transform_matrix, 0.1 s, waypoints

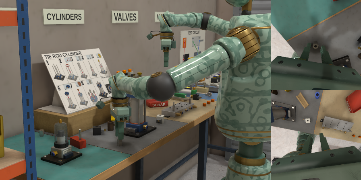R 419 -201 281, -1 0 -100, 20 -98 0, 25. L 495 231 45, 1 1 -100, 59 -80 0, 32. Base. Camera -17 1530 506, 32 -93 -20, -95 -33 0
right matrix: 0.979 0.203 -0.009 0.419 0.203 -0.979 0.002 -0.201 -0.008 -0.003 -1.000 0.281; gripper: 0.025
left matrix: 0.805 0.593 0.006 0.495 0.593 -0.805 0.006 0.231 0.008 -0.001 -1.000 0.045; gripper: 0.032
base: 0.000 0.000 0.000

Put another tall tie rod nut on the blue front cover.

right matrix: 0.979 0.203 -0.009 0.420 0.203 -0.979 0.002 -0.200 -0.008 -0.003 -1.000 0.281
left matrix: 0.815 0.580 0.006 0.493 0.580 -0.815 0.001 0.230 0.006 0.003 -1.000 0.033
